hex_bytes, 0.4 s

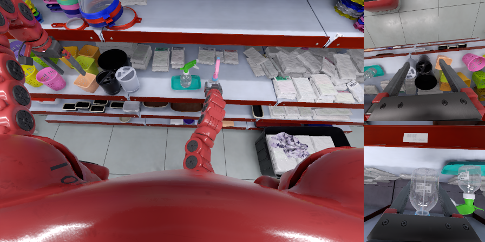R 173 681 552, 13 50 86, -99 0 15, 59. L -445 469 443, 0 100 9, -100 0 4, 80. Camera 771, 0 90 43, 100 0 0

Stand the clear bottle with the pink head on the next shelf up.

6DF7D43E89B17E990549B800802801800800801000
